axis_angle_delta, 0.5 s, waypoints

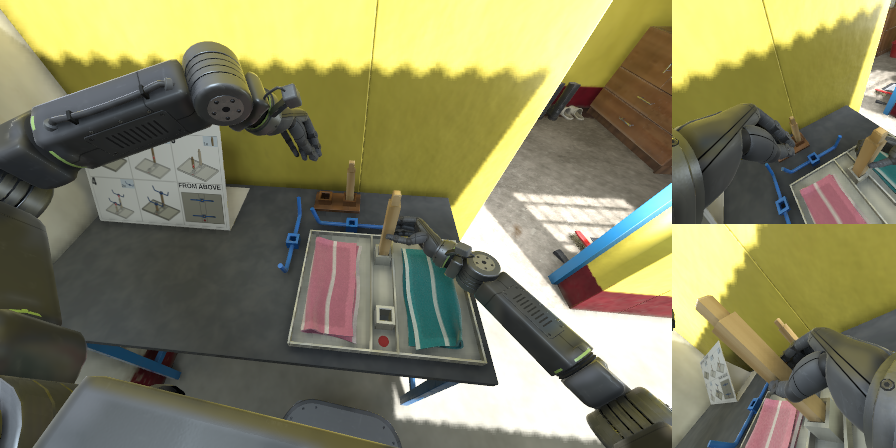R 524 -42 135, -8 99 -10, 100 9 5, 19, tips 12 22 104, 17 54 105, 3 54 105, -10 53 103, -24 51 92. L 523 131 326, 1 -43 -90, -100 -2 0, 0, tips 13 -37 105, 18 -45 106, 4 -42 105, -11 -42 102, -23 -44 92. Base. Camera 130 15 608, 63 12 -77, 19 -98 0

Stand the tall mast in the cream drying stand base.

right position: 0.0 0.0 -0.1; rotation: -0.73 0.38 -0.56 0.1; gripper: 2.0; thumb: 0.1 -0.1 0.0; index: 0.0 0.1 0.0; middle: 0.0 0.1 0.0; ring: 0.0 0.1 0.0; little: 0.0 0.1 0.0
left position: 0.0 0.0 0.0; rotation: 0.60 0.25 0.76 0.1; thumb: 0.1 -0.4 -0.2; index: 0.0 0.3 -0.1; middle: 0.0 0.2 -0.1; ring: 0.0 0.0 0.0; little: 0.0 0.0 0.0
base: 0.0 0.0 0.0
